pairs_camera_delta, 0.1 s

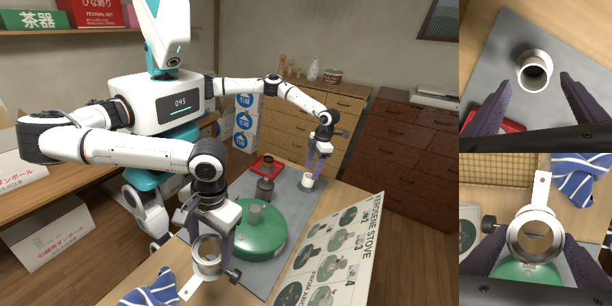R -48 228 515, -5 84 54, -82 -34 46, 84. L 365 81 970, -6 84 54, 4 54 -84, 75. Base. Camera 682, 5 -84 -54

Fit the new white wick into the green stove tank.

R: position x=+0 y=-1 z=+0 grip=-10 | L: position x=+10 y=+10 z=+0 rotation rx=-0.2 ry=+0.4 rz=-0.6 | base forward=+0 left=+0 turn_left=+0.0
